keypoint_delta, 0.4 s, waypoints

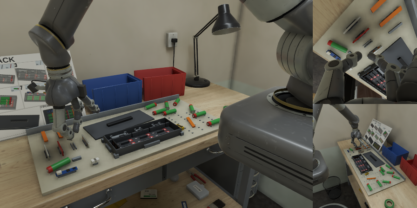R -254 349 621, 2 100 9, 17 -10 98, 14, tips 0 -20 176, 30 124 157, 0 18 178, -30 118 163. Base. Camera 436, 0 39 92, 100 -1 0

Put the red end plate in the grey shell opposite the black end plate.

R456522506484499493532501475t500499501i500500501m500500500r500506495 B500500500
